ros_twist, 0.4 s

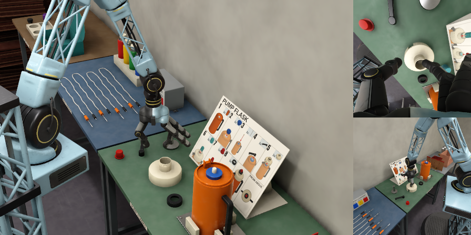R 531 -74 879, 2 -5 -100, 66 -75 5, 51, tips 0 -38 176, 30 125 157, 0 36 178, -30 124 157. Camera -548 -1133 1957, 63 56 -54, 67 -74 2

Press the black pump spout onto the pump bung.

twist: {linear: {x: 0.054, y: 0.208, z: -0.137}, angular: {x: 0.01, y: 0.00, z: 0.00}}
gripper: {position: 0.052}
thumb: {thumb_x: 0.000, thumb_y: 0.000, thumb_z: 0.000}
index: {index_x: 0.000, index_y: 0.000, index_z: 0.000}
middle: {middle_x: 0.000, middle_y: 0.000, middle_z: 0.000}
ring: {ring_x: 0.000, ring_y: 0.000, ring_z: 0.000}
